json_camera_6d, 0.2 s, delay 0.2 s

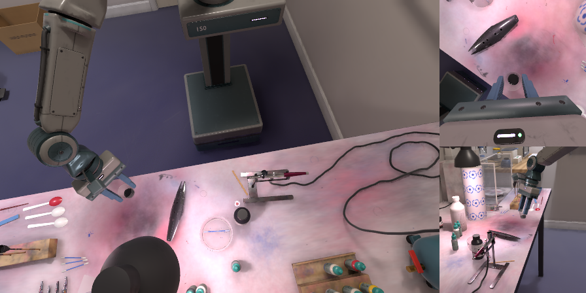R -262 122 625, 31 56 77, -63 73 -27, 38. Camera 697, -5 -39 -92
{"arm": {"position": [-0.262, 0.122, 0.625], "rotation": [0.708, 0.406, -0.578, -0.635, 0.725, -0.267], "gripper": 0.038}}

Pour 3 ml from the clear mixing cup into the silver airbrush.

{"arm": {"position": [-0.197, 0.097, 0.576], "rotation": [0.812, 0.362, -0.458, -0.525, 0.795, -0.303], "gripper": 0.037}}
